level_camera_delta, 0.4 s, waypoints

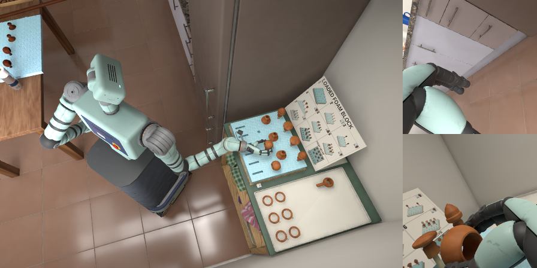R 309 1266 516, 89 17 43, 45 -19 -87, 44, tips 13 12 104, 20 68 106, 5 69 105. L -699 1524 825, -14 94 30, -61 16 -77, 81, tips 13 10 103, 18 -89 104, 3 -90 105. Base. Camera 2216, -3 91 42, 100 3 0

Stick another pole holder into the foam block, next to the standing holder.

R500505500500500500486t501519497i500489499m500491498 L501500500 B500500500
